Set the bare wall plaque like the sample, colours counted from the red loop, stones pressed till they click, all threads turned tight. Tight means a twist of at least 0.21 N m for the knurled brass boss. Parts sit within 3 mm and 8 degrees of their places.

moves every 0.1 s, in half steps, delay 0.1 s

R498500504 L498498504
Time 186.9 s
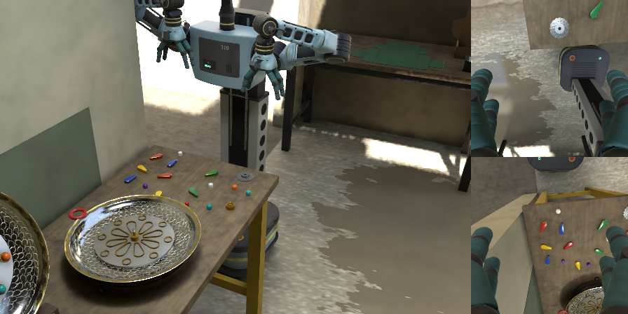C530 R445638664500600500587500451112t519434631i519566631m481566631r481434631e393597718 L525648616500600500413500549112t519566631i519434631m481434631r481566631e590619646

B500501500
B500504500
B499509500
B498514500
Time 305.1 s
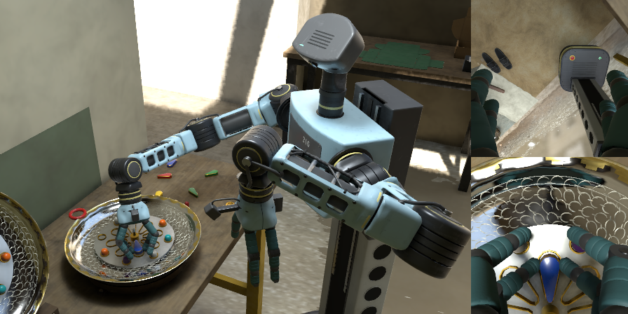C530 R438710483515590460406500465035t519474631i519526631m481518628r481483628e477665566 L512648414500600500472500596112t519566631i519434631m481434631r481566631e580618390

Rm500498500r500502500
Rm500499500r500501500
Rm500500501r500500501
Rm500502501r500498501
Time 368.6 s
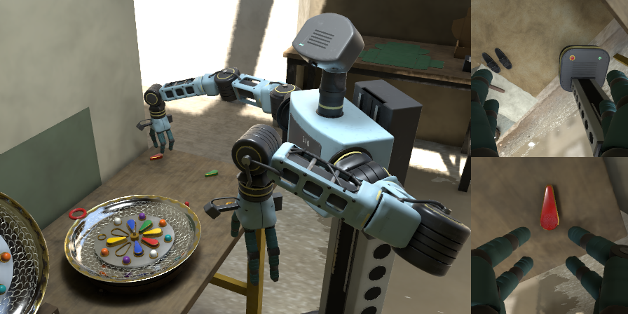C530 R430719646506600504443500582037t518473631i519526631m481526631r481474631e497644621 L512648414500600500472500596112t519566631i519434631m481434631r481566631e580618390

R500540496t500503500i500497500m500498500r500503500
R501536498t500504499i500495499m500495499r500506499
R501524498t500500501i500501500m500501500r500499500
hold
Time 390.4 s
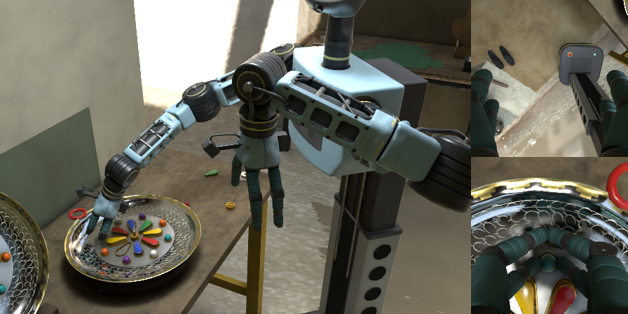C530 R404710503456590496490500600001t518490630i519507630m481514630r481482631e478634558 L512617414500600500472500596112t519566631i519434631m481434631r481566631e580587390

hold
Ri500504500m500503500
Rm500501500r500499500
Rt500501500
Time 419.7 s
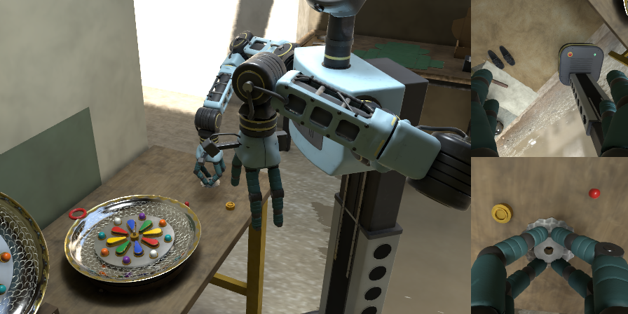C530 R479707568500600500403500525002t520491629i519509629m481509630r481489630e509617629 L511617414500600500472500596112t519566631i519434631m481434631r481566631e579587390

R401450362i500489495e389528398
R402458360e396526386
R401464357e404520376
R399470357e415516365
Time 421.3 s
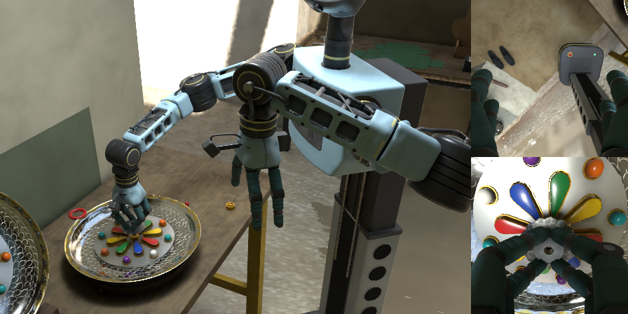C530 R431701502500600500403500525001t520492629i519509629m481509629r481490630e475628562 L512617414500600500472500596112t519566631i519434631m481434631r481566631e580587390

hold
Rt499503499
hold
Rt499504498i500492496m500491496r500509496
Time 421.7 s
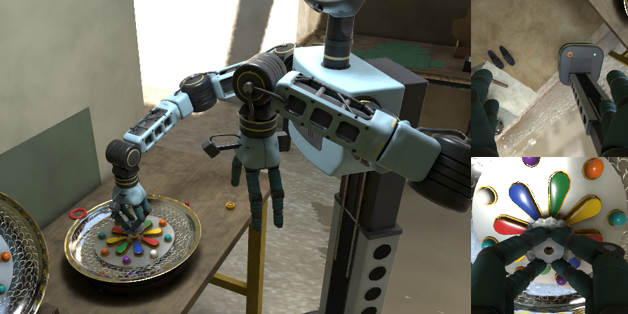C530 R431701502500600500403500525002t519491629i519509629m481510629r481489630e475628562 L512617414500600500472500596112t519566631i519434631m481434631r481566631e580587390

R502498505t499505498i500490496m500490496r500511495
R501498507t499506497i500489495m500488495r500513494
hold
R502498505
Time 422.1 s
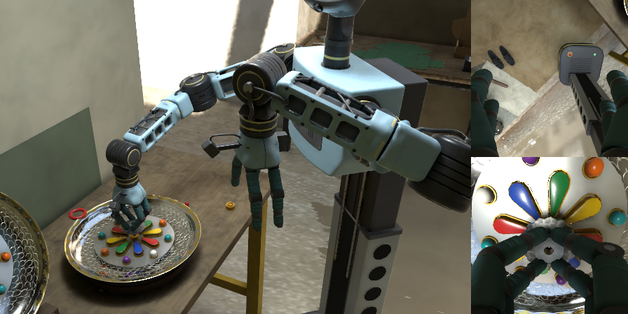C530 R431701502500600500403500525001t519491629i519509629m481509629r481489630e475628562 L512617414500600500472500596112t519566631i519434631m481434631r481566631e580587390

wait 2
Rt499505498i500490496m500490495r500511495
R501502503500498500500t499503499i500493497m500492497r500508497
R502504501500496500500i500494498m500494497r500507497
R502506501t499502500i500495498m500495498r500506498
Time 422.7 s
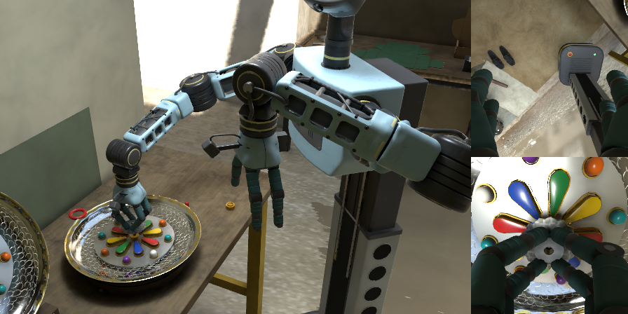C530 R431701502500600500403500524002t519491629i519509629m481509629r481489630e475628563 L512617414500600500472500596112t519566631i519434631m481434631r481566631e580587390

R504508502t499501500i500496499m500496498r500505498
R503510503497498501500i500496499
R503512503i500497499m500496499r500504499
R503512503m500497499
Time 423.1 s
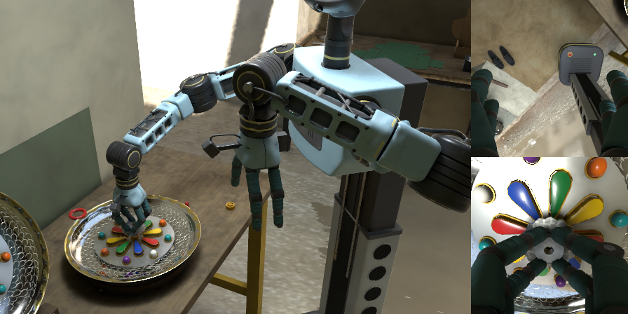C530 R431703502500600500403500523003t519490630i519510630m481510630r481489630e476629562 L512617414500600500472500596112t519566631i519434631m481434631r481566631e580587390

R501512503500500500500
R501514503t499501500i500497499
R501514503
R501514503
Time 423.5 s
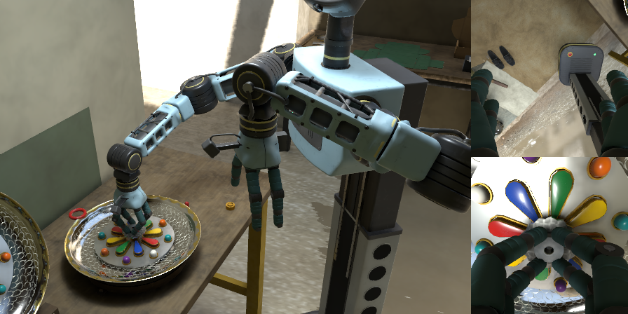C530 R431705502500600500403500523003t519490630i519510630m481510630r481489630e476630562 L512617414500600500472500596112t519566631i519434631m481434631r481566631e580587390

R503514503
R503512503
R503510503
hold
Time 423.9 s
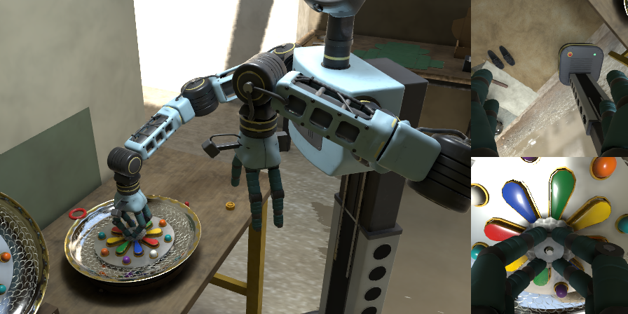C530 R431708502500600500403500523004t519490630i519510630m481510630r481489630e476631561 L512617414500600500472500596112t519566631i519434631m481434631r481566631e580587390

hold
hold
hold
R501500503t500500499i500499499m500498499r500502499
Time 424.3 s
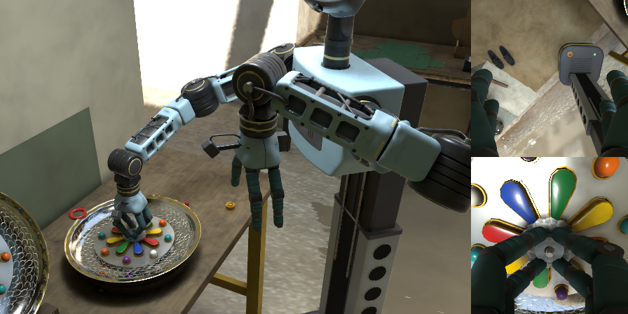C530 R431708502500600500403500523004t519490630i519510630m481511630r481489630e477631561 L512617414500600500472500596112t519566631i519434631m481434631r481566631e580587390

Rt500495500i500504500m500503500r500497500
Rt500490501i500510501m500509501r500491501
Rt499489501i500511501m500511501r500489501
Rt499490501i500510501m500511501r500489501
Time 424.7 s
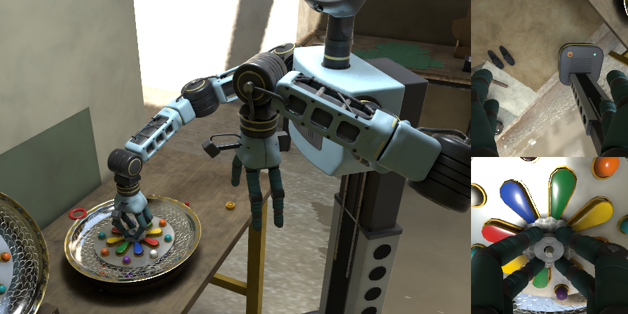C530 R431708502500600500403500523015t519484630i519515630m481515630r481485630e477631561 L512617414500600500472500596112t519566631i519434631m481434631r481566631e580587390

Rt499493501i500507501r500491501
Ri500505500m500506500r500493500
Rt500497500i500504500r500495500
R503500503m500501500
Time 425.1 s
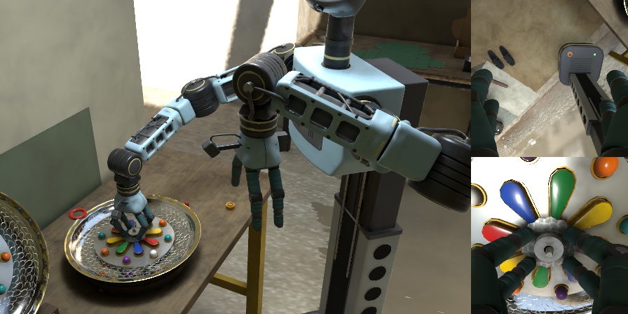C530 R431708502500600500403500523030t518477631i519523631m481524631r481476631e477631561 L512617414500600500472500596112t519566631i519434631m481434631r481566631e580587390

Rt500502499i500496499m500496499r500504499
R503498503t500506499i500492498m500492498r500509498
R501496503
Ri500494499m500495499r500506499
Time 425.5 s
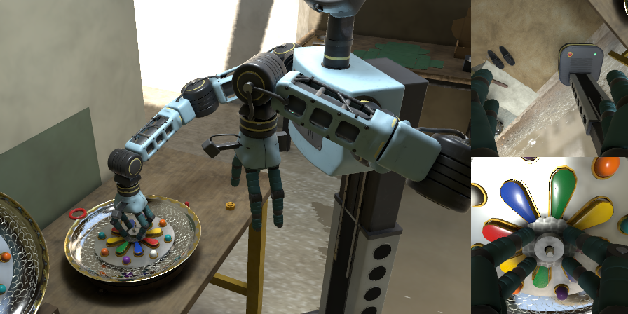C530 R431708502500600500403500523024t518479630i519520630m481520630r481479630e477631561 L512617414500600500472500596112t519566631i519434631m481434631r481566631e580587390

Rt500498501i500503502m500503502r500497502
Ri500505502r500496502
hold
hold
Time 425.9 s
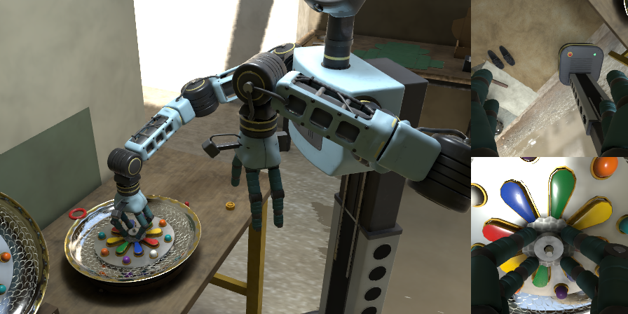C530 R431708502500600500403500523025t518479631i519520631m481520631r481479631e477631561 L512617414500600500472500596112t519566631i519434631m481434631r481566631e580587390

R504480502t500498500i500502500m500502500r500498500
R507460505500498500500e492476518
R529442525500490500500
R557438552500480500500
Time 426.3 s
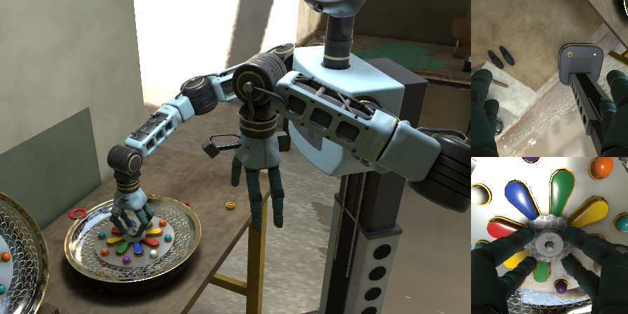C530 R432705502500600500402500522029t518477631i519523631m481522631r481478631e476630562 L512617414500600500472500596112t519566631i519434631m481434631r481566631e580587390

R590448581500468500500
R612462600501458498500
R627478611501450498500e527478645
R635492614501446498500
